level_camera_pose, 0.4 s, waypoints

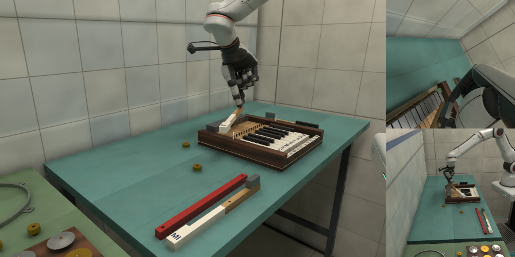R 164 212 955, 23 96 -13, 35 4 94, 21, tips 21 36 177, 21 93 178, 10 62 93, -14 60 83, -31 58 75. Base. Camera 350, 0 31 95, 100 1 0
R541553489523596487535504594021t500500500i500500500m500500500r500500500l500500500 B500500500

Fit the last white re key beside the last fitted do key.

R544553501525597501481504598006t500506499i501495499l501499501
